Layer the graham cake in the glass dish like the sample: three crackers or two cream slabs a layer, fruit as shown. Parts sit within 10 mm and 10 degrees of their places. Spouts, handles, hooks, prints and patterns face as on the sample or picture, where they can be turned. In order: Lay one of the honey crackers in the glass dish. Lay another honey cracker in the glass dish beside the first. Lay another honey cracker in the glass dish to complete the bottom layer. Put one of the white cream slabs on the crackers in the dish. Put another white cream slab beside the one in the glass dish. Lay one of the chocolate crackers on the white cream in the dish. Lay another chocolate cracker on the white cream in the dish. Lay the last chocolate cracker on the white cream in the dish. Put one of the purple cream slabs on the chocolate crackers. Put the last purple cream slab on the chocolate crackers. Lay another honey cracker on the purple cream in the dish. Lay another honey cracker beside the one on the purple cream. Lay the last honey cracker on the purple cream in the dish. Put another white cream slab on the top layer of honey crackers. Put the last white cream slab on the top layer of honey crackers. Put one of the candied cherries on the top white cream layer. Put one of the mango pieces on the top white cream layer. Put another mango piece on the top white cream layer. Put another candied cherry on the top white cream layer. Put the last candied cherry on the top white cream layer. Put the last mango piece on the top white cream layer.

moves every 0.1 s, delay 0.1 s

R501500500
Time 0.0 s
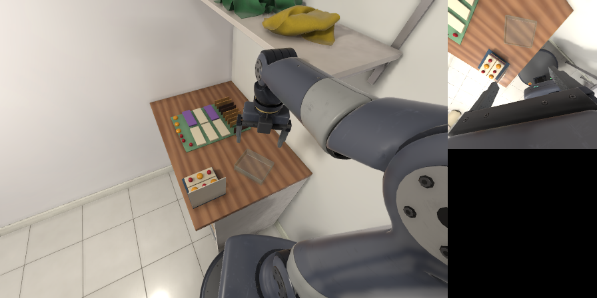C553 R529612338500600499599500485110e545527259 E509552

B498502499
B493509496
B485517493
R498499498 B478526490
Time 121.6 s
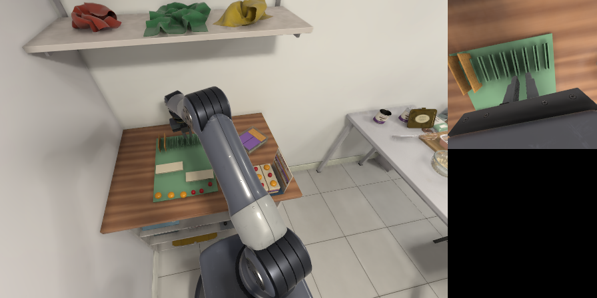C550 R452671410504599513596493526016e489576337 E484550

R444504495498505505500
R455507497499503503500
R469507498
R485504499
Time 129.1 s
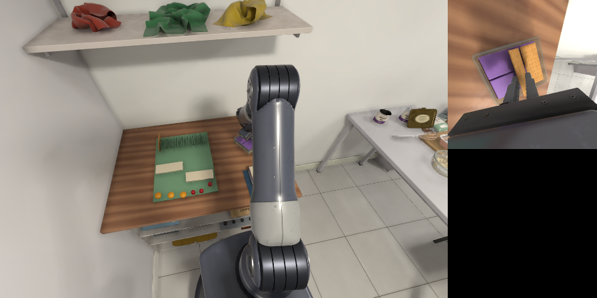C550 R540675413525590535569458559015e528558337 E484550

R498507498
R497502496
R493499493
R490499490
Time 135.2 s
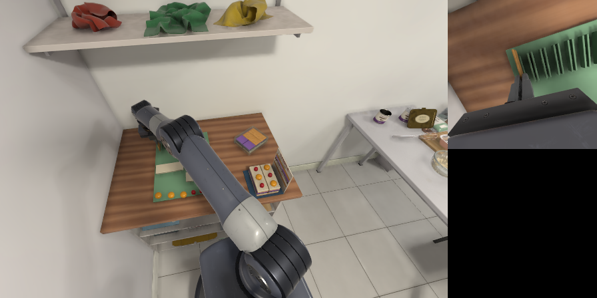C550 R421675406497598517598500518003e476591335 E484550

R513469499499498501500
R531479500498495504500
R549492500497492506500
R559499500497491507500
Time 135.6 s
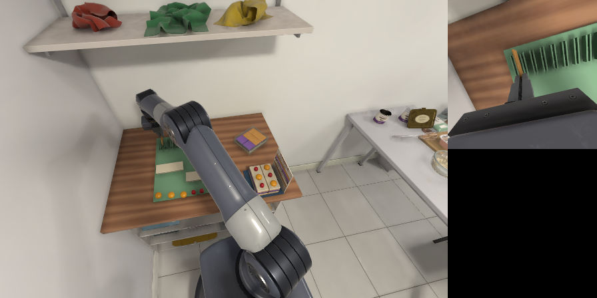C550 R430666407492599515597505523003e481581334 E484550

R559501499497490507500
R560500499496490507500
R560500499496491507500
R560501499496491507500
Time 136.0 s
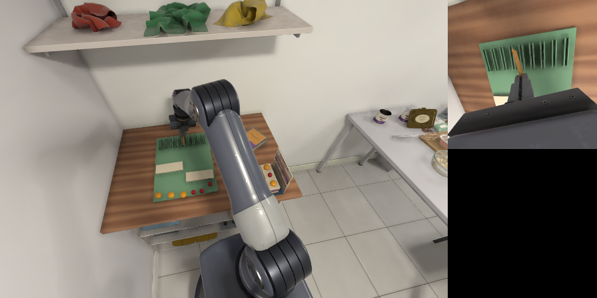C550 R456667406479598508592517536003e498567336 E484550

R560500498496490507500
R559500498497490507500
R559500498497490507500
R559500498496490507500
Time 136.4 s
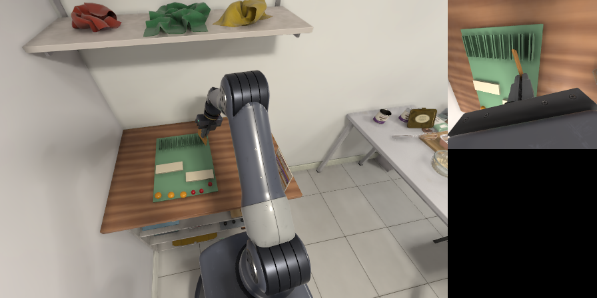C550 R485667406467594498582530549003e518563340 E484550

R560501498496490507500
R560501498497491506500
R559501498498493505500
R558502499499495503500
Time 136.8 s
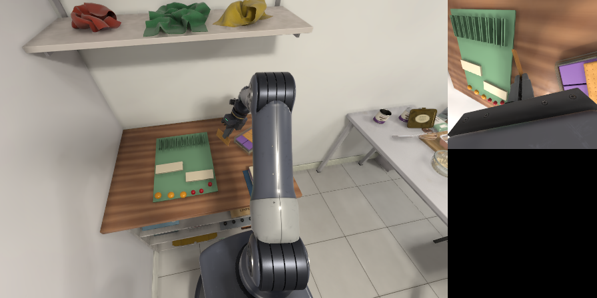C550 R511668406458590488571540557003e534566343 E484550

R555504499499497502500
R544504499
R531503499
R516501500
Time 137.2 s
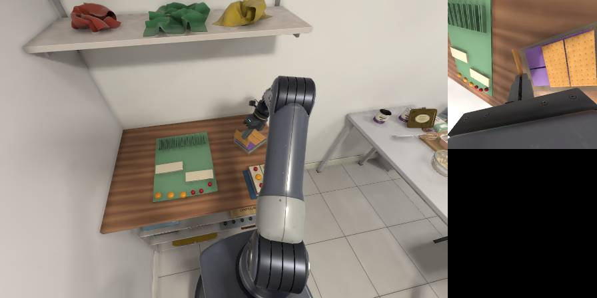C550 R528669406456589486569543559003e543568344 E484550

hold
hold
hold
hold
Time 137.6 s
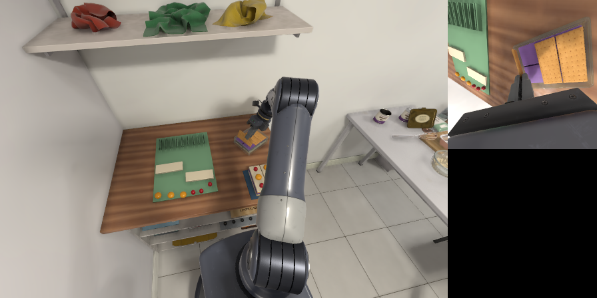C550 R531670406457589486569542559003e545569345 E484550

hold
R499499499
R499499498
hold
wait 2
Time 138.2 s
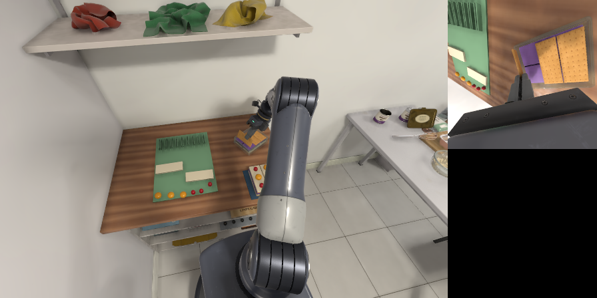C550 R531670406457589486569542559003e545569344 E484550

R499505499
R498509500
R498510500
R499508499500501500506
R500505499
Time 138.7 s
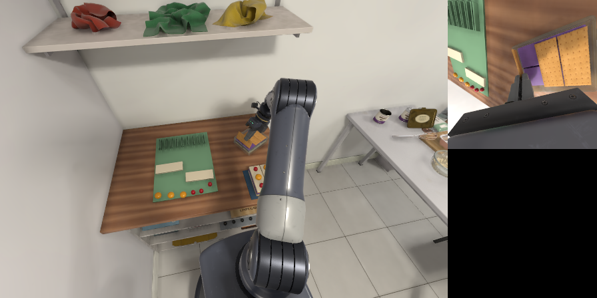C550 R530673406457589486569542559003e545571346 E484550

R500501499500500500500
hold
R501499499500500500507
R502499500
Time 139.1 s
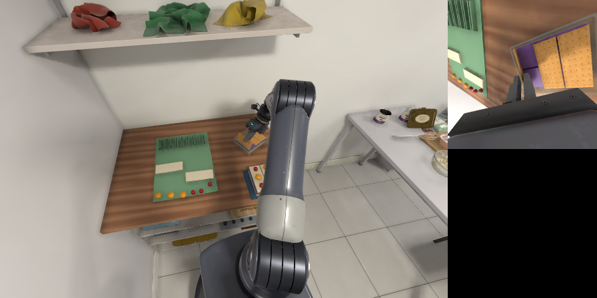C550 R530674406457589486569542558013e545572346 E484550

R503500502
R504502502
R504503502
R503505502
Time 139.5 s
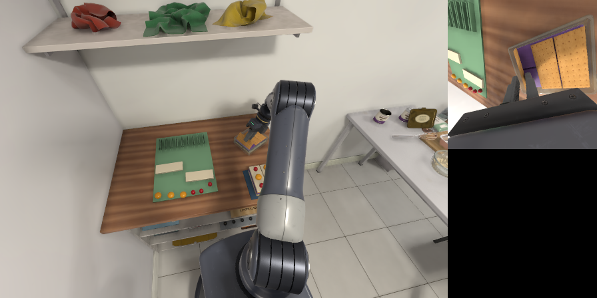C550 R531675407457589486569543558015e545573347 E484550

R502506501
R503504501
R504501502
R507499505
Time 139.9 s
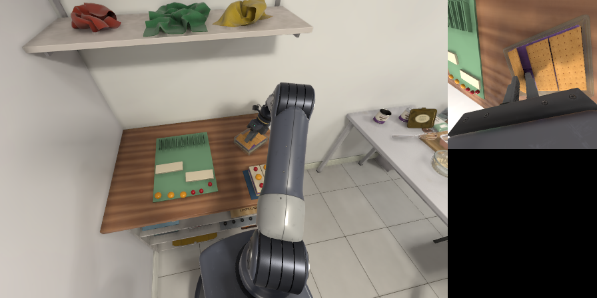C550 R533677408457589486569543558015e546575348 E484550

R510499507
R508499505
hold
hold
